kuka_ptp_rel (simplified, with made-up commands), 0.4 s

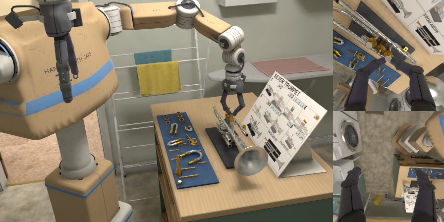R joints 163 27 -124 105 -84 61 27, 297 -260 568, 0 0 -100, -57 82 0, 126, tips 0 -74 146, 0 74 147. L joints 94 42 -123 64 -62 15 -80, 446 446 184, 0 0 -100, 97 -26 0, 8, tips 0 12 145, 0 -12 146. Torso joints 717. Base. Camera 728 -716 784, -40 80 -44, 91 42 -6

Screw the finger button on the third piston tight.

R: PTP_REL {A1 0.05, A2 0.08, A3 0.00, A4 0.07, A5 -0.02, A6 0.00, A7 0.00}
L: PTP_REL {A1 -0.13, A2 -0.06, A3 0.00, A4 -0.37, A5 0.02, A6 0.39, A7 -0.21}
L: GRIP(12.7)
L: SET_thumb({thumb_x 0.0, thumb_y 7.6, thumb_z 1.4})
L: SET_index({index_x 0.0, index_y -8.7, index_z 2.5})
